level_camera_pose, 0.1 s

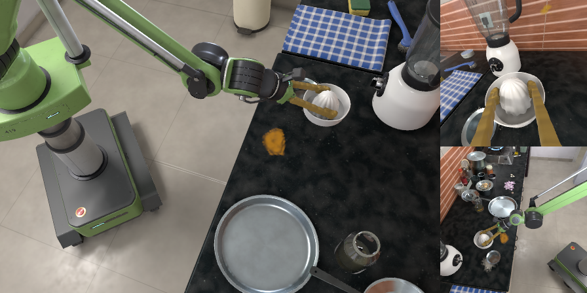R 240 799 570, 85 52 8, 9 0 -100, 63. Camera 1768, -5 87 48, 100 6 0
R560700393585552508509500400063

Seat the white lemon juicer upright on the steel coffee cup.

R555701405584552512515500401054
